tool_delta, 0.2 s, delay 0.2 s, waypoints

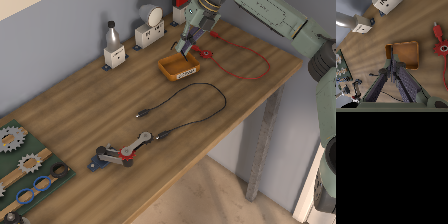R 41 847 1075, -47 87 -12, 81 48 34, 3. Camera 940, 0 72 69, 100 0 0

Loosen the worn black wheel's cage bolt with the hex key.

R424445487501529488497
